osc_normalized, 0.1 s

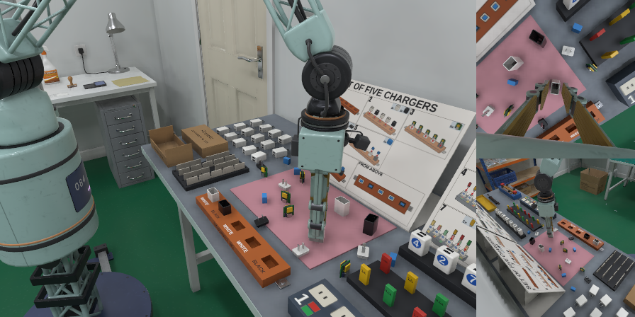R 764 -279 47, 0 0 -100, -37 -93 0, 37. Base. Camera 573 -895 536, 3 89 -45, 100 -6 -5

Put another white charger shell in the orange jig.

[0.000, 0.000, 0.000, 0.000, 0.000, 0.000, 0.58, 0.000, 0.000, 0.000]
